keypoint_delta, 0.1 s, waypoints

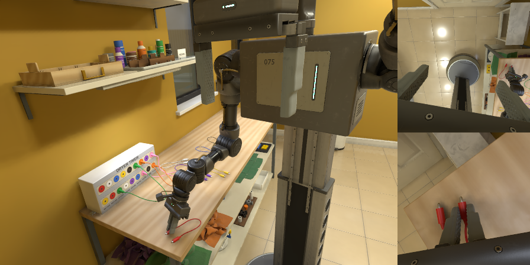R -171 691 699, -35 90 -27, -61 0 79, 12. L 51 76 290, 0 100 0, -73 0 69, 110. Base. Camera 717, -3 38 93, 100 8 0

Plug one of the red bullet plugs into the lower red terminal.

R462472488464496530488496518 L499499500 B500500500
